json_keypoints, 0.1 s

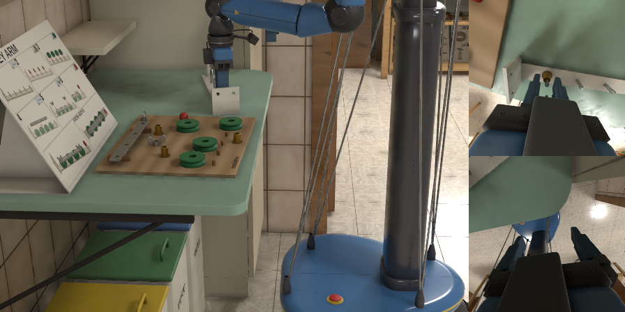R 271 -177 130, 0 0 -100, -4 -100 0, 94. L 392 123 43, 0 0 -100, 24 -97 0, 28. Base. Camera 176 1997 597, 9 -93 -36, -100 -9 -2
{"right": {"points": [271.8, -177.0, 250.5, 273.7, -119.9, 130.5, 269.2, -233.8, 130.4]}, "left": {"points": [391.3, 122.6, 163.0, 397.5, 99.3, 43.1, 386.0, 145.8, 43.0]}, "base": [0.0, 0.0, 0.000]}

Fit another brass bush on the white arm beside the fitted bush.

{"right": {"points": [271.9, -176.9, 250.5, 273.7, -119.8, 130.5, 269.3, -233.7, 130.4]}, "left": {"points": [400.1, 137.6, 204.8, 404.7, 114.0, 84.8, 394.3, 160.8, 84.8]}}
